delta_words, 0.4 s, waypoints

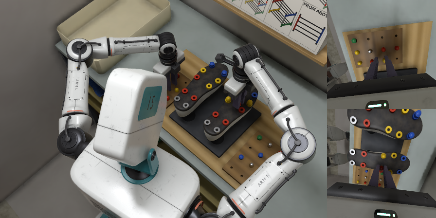R 168 1146 705, 0 100 1, 69 -1 73, 15. L -74 1280 885, 0 100 0, 68 0 73, 25. Base. Camera 1344, -7 85 52, 100 8 0

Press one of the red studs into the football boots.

R right 19 near 19 cw 3 close 15 L right 29 up 1 near 6 cw 3 B500500522
